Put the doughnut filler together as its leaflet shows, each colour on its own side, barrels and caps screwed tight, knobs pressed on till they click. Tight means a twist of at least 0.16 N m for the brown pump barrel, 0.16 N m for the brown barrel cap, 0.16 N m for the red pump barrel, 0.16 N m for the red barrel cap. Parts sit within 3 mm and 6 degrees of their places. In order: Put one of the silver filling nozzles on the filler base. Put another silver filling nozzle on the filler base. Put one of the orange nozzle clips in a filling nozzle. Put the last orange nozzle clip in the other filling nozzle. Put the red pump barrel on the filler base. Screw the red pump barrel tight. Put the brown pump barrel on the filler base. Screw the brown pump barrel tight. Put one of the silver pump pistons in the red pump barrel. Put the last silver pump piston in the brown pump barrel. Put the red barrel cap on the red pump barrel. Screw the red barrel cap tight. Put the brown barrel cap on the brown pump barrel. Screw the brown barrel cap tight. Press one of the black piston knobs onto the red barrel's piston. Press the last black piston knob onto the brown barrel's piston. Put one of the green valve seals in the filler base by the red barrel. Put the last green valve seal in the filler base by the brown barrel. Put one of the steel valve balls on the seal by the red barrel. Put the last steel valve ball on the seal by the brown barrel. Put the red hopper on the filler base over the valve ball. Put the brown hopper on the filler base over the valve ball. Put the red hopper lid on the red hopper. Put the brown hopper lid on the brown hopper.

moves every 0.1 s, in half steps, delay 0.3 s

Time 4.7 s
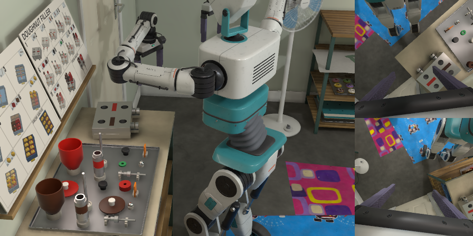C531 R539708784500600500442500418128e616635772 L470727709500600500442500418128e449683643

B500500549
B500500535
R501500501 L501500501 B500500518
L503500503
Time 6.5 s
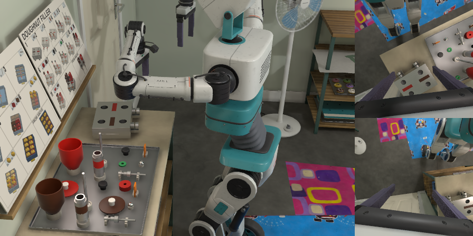C531 R511708773500600500463500407128e585635781 L461727684500600500463500407128e458683613

hold
hold
hold
hold
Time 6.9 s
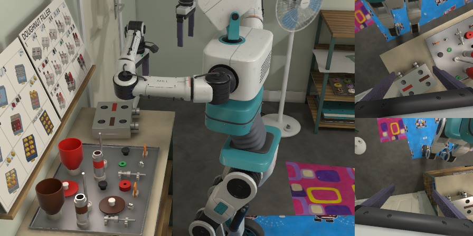C531 R511708773500600500463500407128e585635781 L461727684500600500463500407128e458683613

hold
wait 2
L498514474500498500460e499490464
L497528444500494500460e501482428
L496540417500490500460e506488408
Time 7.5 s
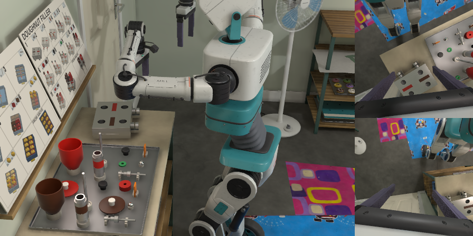C531 R511708773500600500463500407128e585635781 L461727684500600500463500407128e458683613

L497548403500490500500
L498552395500490498460
L498552395500490498460
L496552395498488500460
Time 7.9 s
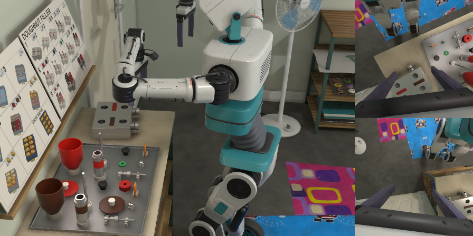C531 R511708773500600500463500407128e585636781 L461733673499600500468500405107e458681599

L496552395498488500500
L498552395498490498500e559508403
L498552395498490500500e567504410
L496552395498488500500e574510414
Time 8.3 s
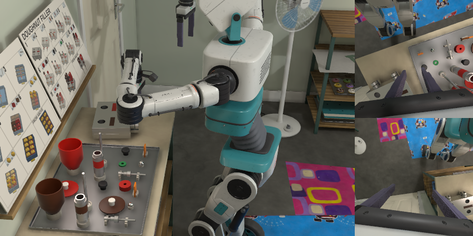C531 R511708773500600500463500407128e586636781 L460744649499600501476501403044e466687575

L496552395500488500500
L495550399500490500500
L497546407498490500500
L496536429498492500500
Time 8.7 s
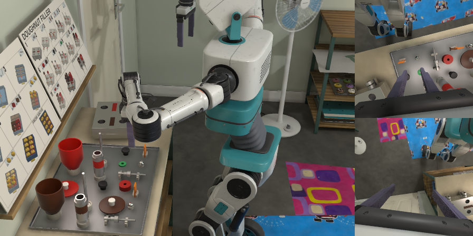C531 R511708773500600500463500407128e585635781 L459756626500600500484500401044e481690554

L498522454
L498510476500498500500
hold
hold
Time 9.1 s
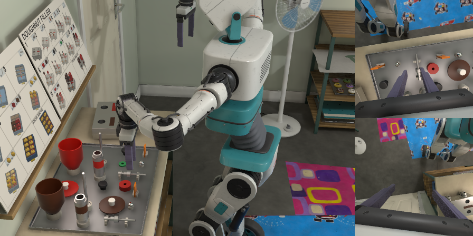C531 R511708773500600500463500407128e585635781 L459766606500600500491500400044e496688542

hold
hold
L500518502
L500534502
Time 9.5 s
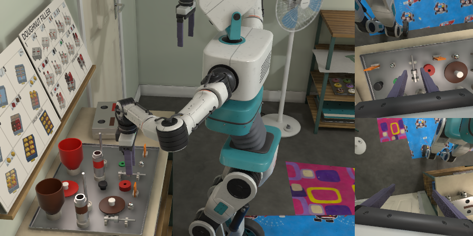C531 R511708773500600500463500407128e585635781 L459768603500600501492501400044e499687540

L500536500
L500528500
L502514500
L500504500
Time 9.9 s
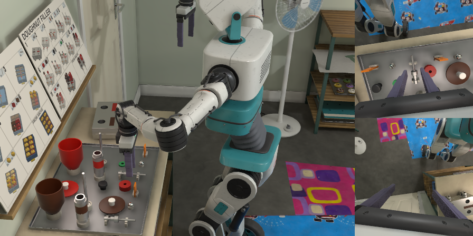C531 R511708773500600500463500407128e585635781 L459771603500600500492500400044e498688541

hold
L500500500500500502460
L500500500500500500460
L500500500500500500460
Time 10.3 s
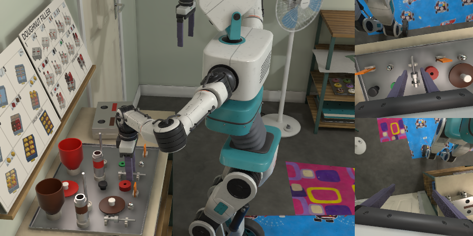C531 R511708773500600500463500407128e585635781 L459775603500600500492500400044e497689541

L500500500500500500470
hold
hold
hold
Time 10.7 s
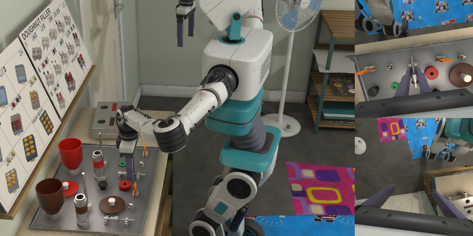C531 R511708773500600500463500407128e585635781 L459775603500600500492500400023e497689541

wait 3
L501480512
L503460528500498500500
L508456563
L512462591500498500500
L514468606500496500500e422518563
L514470608e421512573
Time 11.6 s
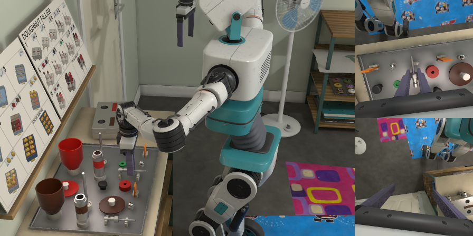C531 R511708773500600500463500407128e585635781 L459770608500600500493500400023e493690544

L514476608500498500500e424516583
L514486610500496500500e427516596
L514494612
L516496610502498500500
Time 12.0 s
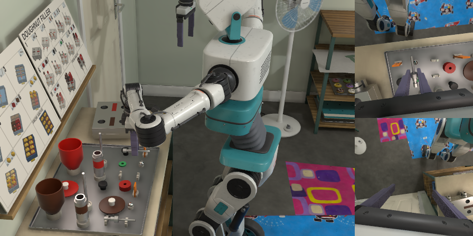C531 R511708773500600500463500407128e585635781 L462763631500600500495500400023e475694560

L516498612502496500500
L514500612
L514500612502498500500
L516500610
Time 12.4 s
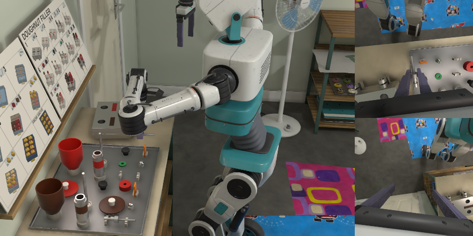C531 R511708773500600500463500407128e585636781 L465761653500600499497499400023e465696578

L516500610502496500500e494498606
L514500610
L514500612502498502500
L514504610504498502500
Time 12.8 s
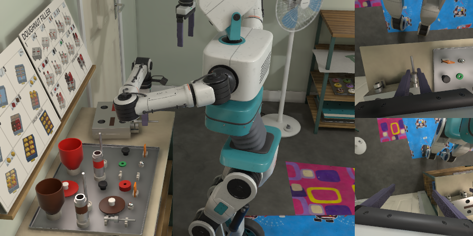C531 R511708773500600500463500407128e585636781 L468761678500600499499499400023e459699604

L513518602504496502500
L510534587502496500500
L505546555
L500548522
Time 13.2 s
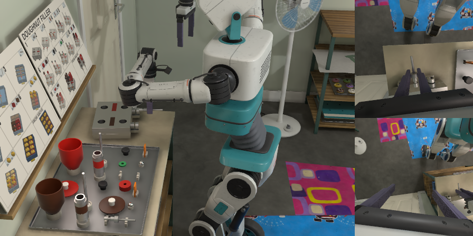C531 R511708773500600500463500407128e585635781 L472762703500600499502499400023e462698629

L498530504
Le498498498
hold
hold
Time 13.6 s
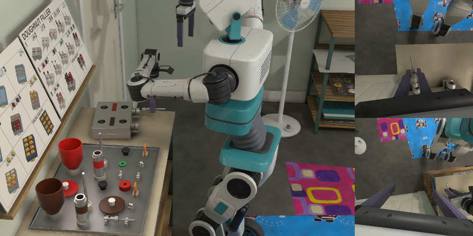C531 R511708773500600500463500407128e585635781 L473771716500600500504500400023e467703641

hold
L494500499
L490500499
L488498499
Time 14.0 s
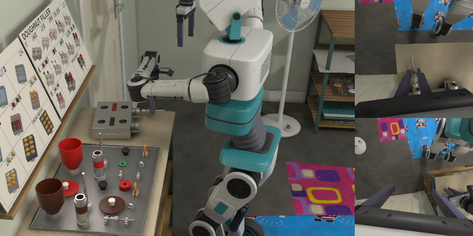C531 R511708773500600500463500407128e585635781 L473772716500600500504500400023e467702641

L488498499
L488500499
L488500499
L488500499
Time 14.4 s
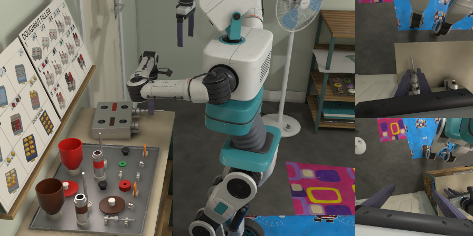C531 R511708773500600500463500407128e585635781 L472772715500600500504500400023e467702640

L488500501
L488500501
L490498499
L490498499
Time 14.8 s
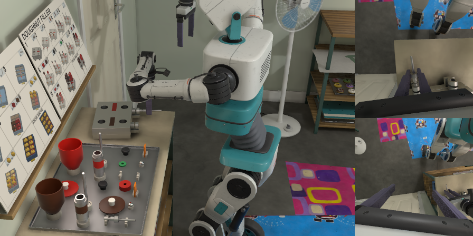C531 R511708773500600500463500407128e585635781 L469772715500600500504500400023e466702640

L488500499
L488500501
L488500501
L490500499
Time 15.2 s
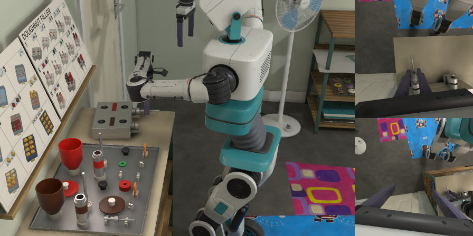C531 R511708773500600500463500407128e585635781 L466772715500600500504500400023e466702640

L490500499
L488500499
L488498499
L490498501
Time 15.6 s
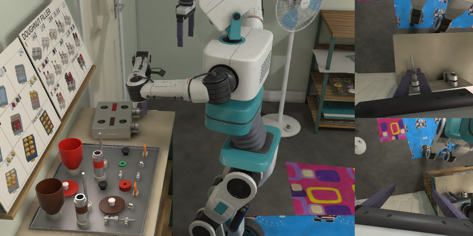C531 R511708773500600500463500407128e585635781 L464772715500600500504500400023e466702640

L494500499
L494500499
hold
L494500499500498502500
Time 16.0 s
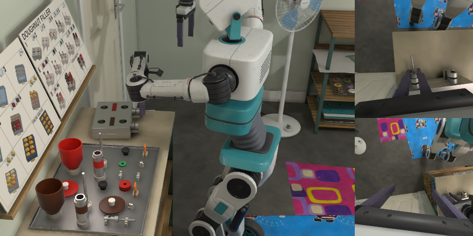C531 R511708773500600500463500407128e585635781 L462772715501600500504500400023e466702640

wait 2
L496500500500500502517
hold
L498500500
L502500500
hold
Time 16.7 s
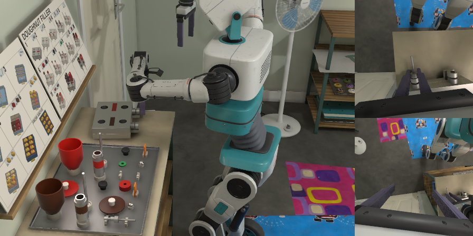C531 R511708773500600500463500407128e585635781 L462772715500600500504500400023e466702640

hold
hold
L500470500500500500504
L501446492
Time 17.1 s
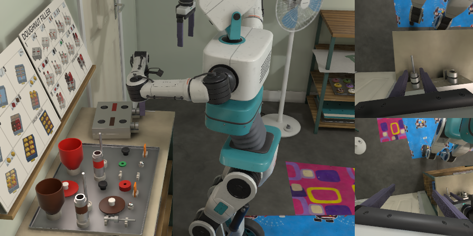C531 R511708773500600500463500407128e585635781 L462772715500600500504500400040e466702640

L499454450e475478447
L497476405500502498500e465488402
L497488383
L499488379500502498500
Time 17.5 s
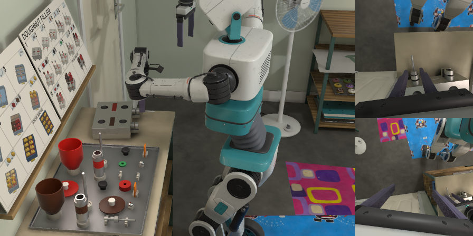C531 R511708773500600500463500407128e585635781 L462765714499600500504500400040e465699639

L499488381498504500500
L499490381
L499490379498502498500
L497488379498502498500e519484383
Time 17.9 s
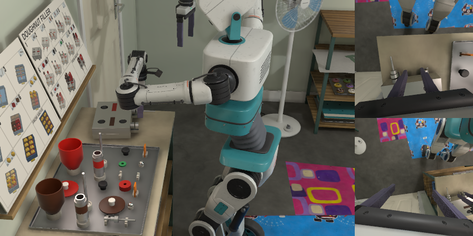C531 R511708773500600500463500407128e585635781 L461761688499600502503502400044e459697609

L497488379
L497488381498502498500
L499490381498504498500
L499490379
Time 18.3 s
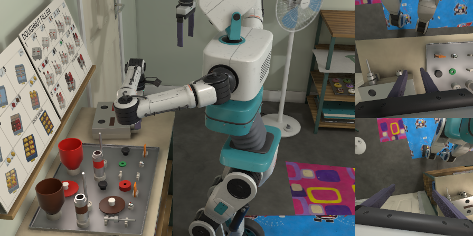C531 R511708773500600500463500407128e585635781 L461758664499600501501501400044e461696589

L497488379
L499488381496502498500
L499488381
L497488381498502500500
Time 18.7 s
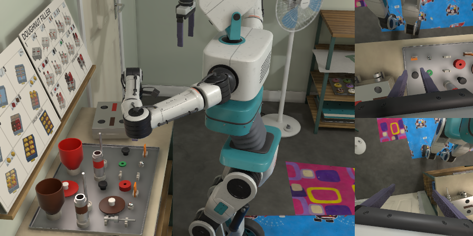C531 R511708773500600500463500407128e585635781 L460756638499600501499501400044e473692563

L497490381500504500500
L497492381
L495498383498502500500
L493508383
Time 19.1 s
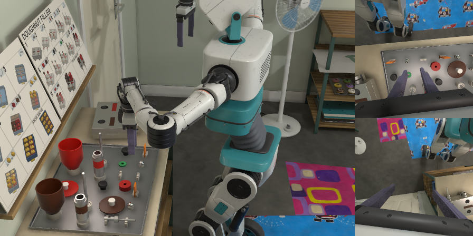C531 R511708773500600500463500407128e585635781 L460753611500600501498501400044e493687543

L491520385498502500500e572488479
L488530386
L486536388498502500500
L486542390498504500500
